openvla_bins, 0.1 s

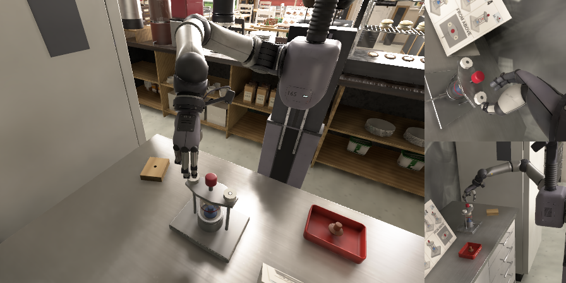R -42 52 464, -1 80 59, -9 59 -80, 38, tips 13 14 105, 20 64 105, 6 65 106, -8 34 55. Base. Camera 510, 2 -80 -59

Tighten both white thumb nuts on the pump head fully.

128 134 131 128 128 128 119 128 128 128 128 128 128 128 128 128 128 128 128 128 128 128
